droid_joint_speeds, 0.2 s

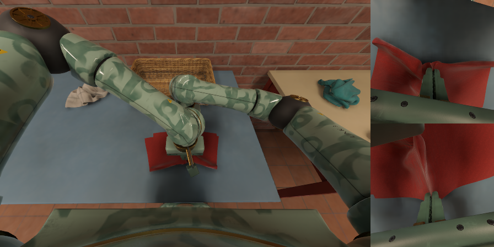R joints 78 12 -81 95 108 -118 -61, 447 2 47, -1 0 -100, -2 100 0, 2. L joints 111 5 -118 120 106 -72 133, 319 1 47, -1 0 -100, -1 100 0, 2. Torso joints 274. Base. Head 0 56. Camera 164 0 497, 56 0 -83, 0 -100 0

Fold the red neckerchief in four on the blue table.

[0.23, -0.01, 0.04, -0.02, 0.28, -0.10, 0.05, 0.98, 0.22, 0.08, 0.14, 0.03, 0.32, -0.07, -0.14, 0.97, 0.000, 0.000, 0.000, 0.00, 0.00, 0.00]
